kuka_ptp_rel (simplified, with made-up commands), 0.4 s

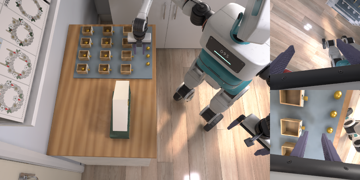R joints 86 92 -88 125 -92 88 -15, 322 -408 932, 1 -1 -100, -74 68 -1, 40. L joints -16 130 38 103 131 -96 34, 376 315 1184, 0 0 -100, 0 -100 0, 128. Torso joints 378. Base. Camera 801 175 2126, -23 -31 -92, -76 65 -3

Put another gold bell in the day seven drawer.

R: PTP_REL {A1 -2.64, A2 -7.11, A3 -0.08, A4 6.85, A5 -2.63, A6 -1.26, A7 14.05}
L: PTP_REL {A1 0.04, A2 0.03, A3 0.03, A4 0.05, A5 0.03, A6 0.00, A7 0.07}
